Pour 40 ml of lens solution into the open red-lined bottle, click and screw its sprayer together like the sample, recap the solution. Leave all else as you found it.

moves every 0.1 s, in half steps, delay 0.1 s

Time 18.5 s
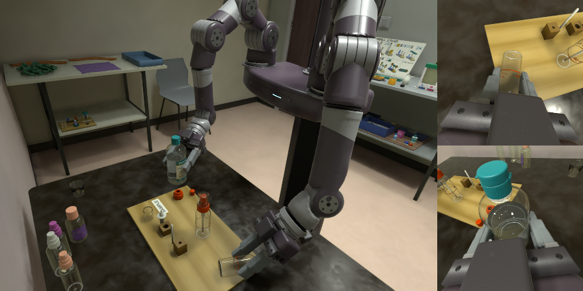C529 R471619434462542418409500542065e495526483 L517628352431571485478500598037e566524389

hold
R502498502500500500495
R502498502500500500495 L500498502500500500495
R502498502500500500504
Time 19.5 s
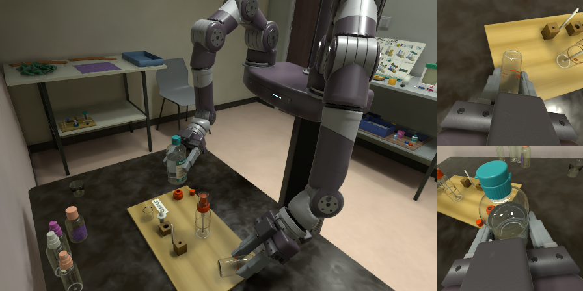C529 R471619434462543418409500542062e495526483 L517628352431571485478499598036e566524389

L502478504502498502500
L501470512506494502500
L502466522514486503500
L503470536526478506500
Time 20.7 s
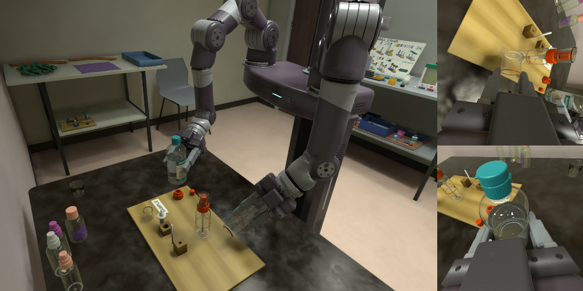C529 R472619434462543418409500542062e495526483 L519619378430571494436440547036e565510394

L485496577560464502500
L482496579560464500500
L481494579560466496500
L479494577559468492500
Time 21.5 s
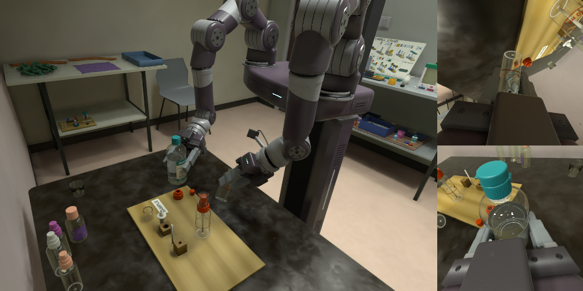C529 R472619434462543418409500542062e495526483 L510617411433571521430448450036e549506398

L462498563554468480500
L466502558548472479500
L473508546537478483500
L480514531525484488500
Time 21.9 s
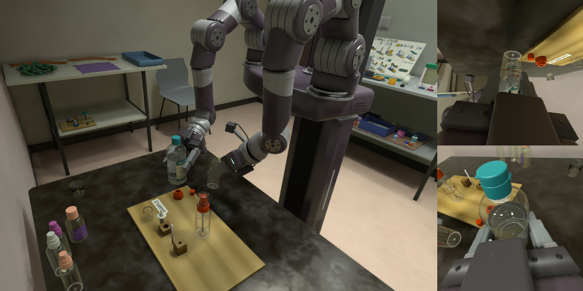C529 R472619434462543418409500542062e495526483 L502617425438571534441486421036e537507404

L489516517515490493500
L495516510
L500510504
L502504500
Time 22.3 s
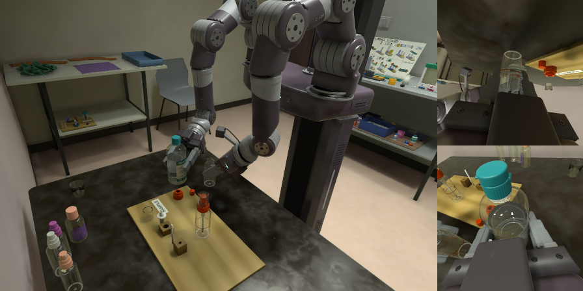C529 R472619434462543418409500542062e495526483 L499621429440570538447500415036e533511406

L502500500e490500495
Le492500497
hold
hold
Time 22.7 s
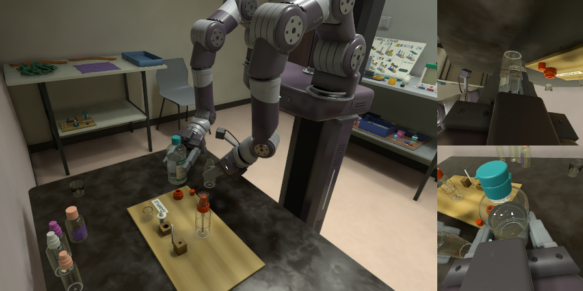C529 R472619434462543418409500542062e495526483 L499622429440570537447500415036e532512405

hold
hold
L502498500
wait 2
L500502502
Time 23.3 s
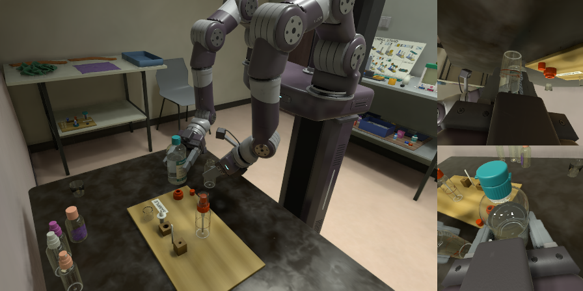C529 R472619434462543418409500542062e495526483 L499621429439570537447500415036e532512405

L500504502
L502508500
L502510500
L502508502
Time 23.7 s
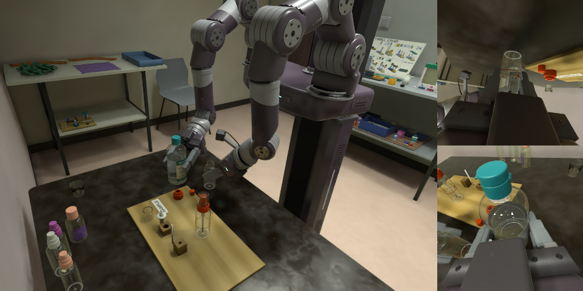C529 R472619434462543418409500542062e495526483 L500623429440570538447500415036e532513405

L502506502
hold
hold
L502504502500500498514
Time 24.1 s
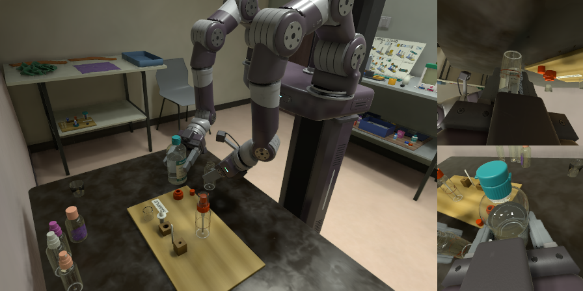C529 R472619434462543418409500542062e495526483 L499624429439570538447500415036e532514404

L502502502
hold
L500494502
L504486500498498500500
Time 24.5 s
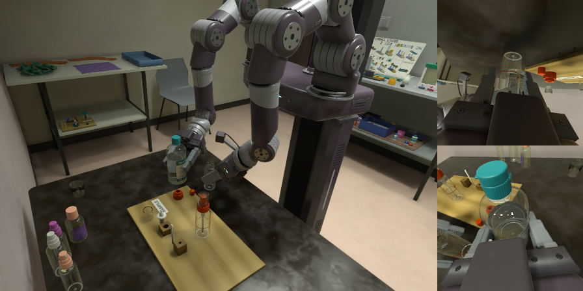C529 R472619434462543418409500542062e495526483 L499624429440570538447500415050e532514404

L508476497
L513456493500498500500
L517440491498498500500
L515438491490504503500
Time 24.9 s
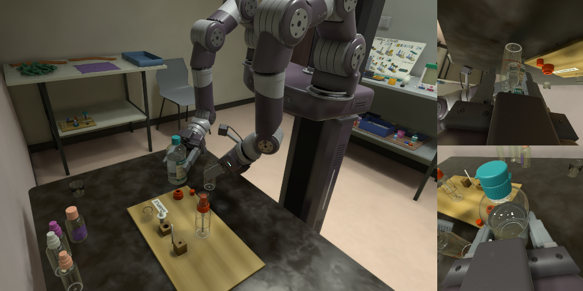C529 R471619434462543418409500542062e495526483 L501617428439571536449500414050e534508404

L510444495481516507500
L500458500469532508500
L492470503461544509500
L490478505457550513500
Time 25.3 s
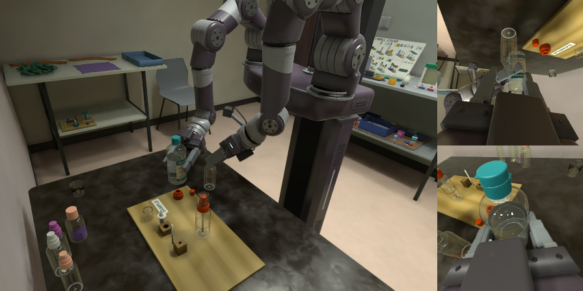C529 R472619434462543418409500542062e495526483 L502606427441574533436482426050e539495408

L488482505455554513500
L487484507455556511500
L487484507455558511500
L485484507457558511500
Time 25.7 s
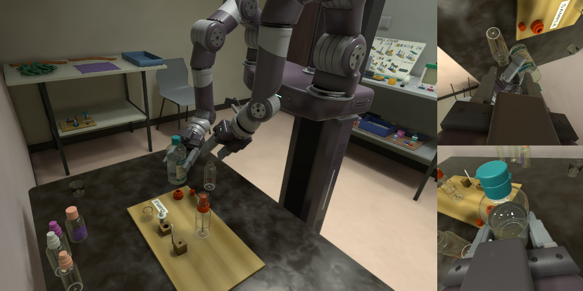C529 R471619434462543418409500542062e495526483 L500603428447579531416456469050e540489415

L485484507459560509500
L487484507459562509500
L488484505459562509500
L488484505461562509500
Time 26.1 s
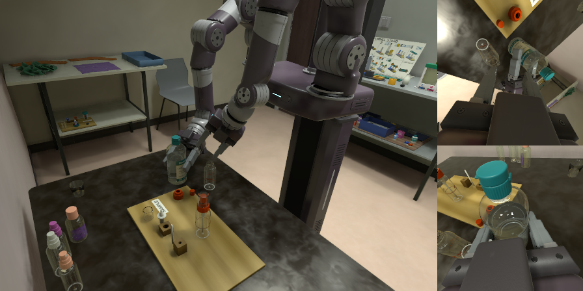C529 R472619434462543418409500542062e495526483 L496599429454585527418448524050e542485421

L485482507463564507500
L487484507466564506500
L487486507466564506500
L483486509468564506500
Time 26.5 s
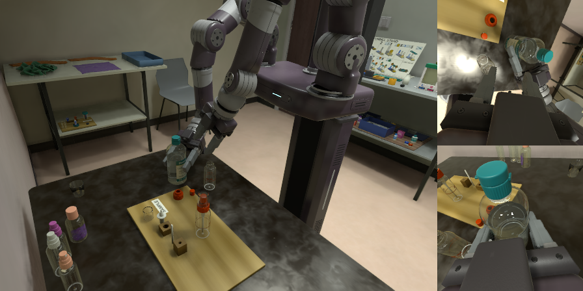C529 R472619434462543418409500542062e495526483 L493596430462589524446458572050e542481426

L479486509468566502500
L471486512468564496500
L463484515469562490500
L461484519473560486500
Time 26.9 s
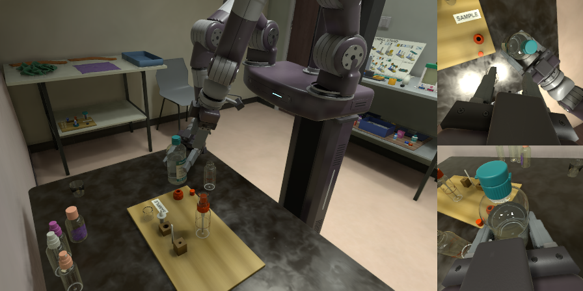C529 R472619434462543418409500542062e495526483 L487593432473595518489479597050e536477429

L459484517475558484500
L463484511475562486500
L469486508479568490500
L477488506482572493500
